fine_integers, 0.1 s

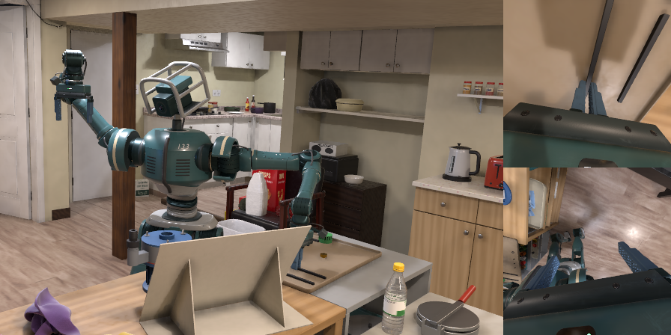R 297 -292 467, 0 0 -100, 0 -100 0, 110. L 298 537 18, 0 -2 -100, 87 -49 1, 8. Base. Camera 1947 684 652, -97 -19 -18, -20 98 5
29665,-29228,46702,-31407,-7,-1,11000,29847,53742,1849,26921,15779,-162,772,0,0,0

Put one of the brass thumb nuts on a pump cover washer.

29666,-29201,46710,-31413,-5,0,11000,30285,56257,1849,27192,15642,105,40,1,0,0
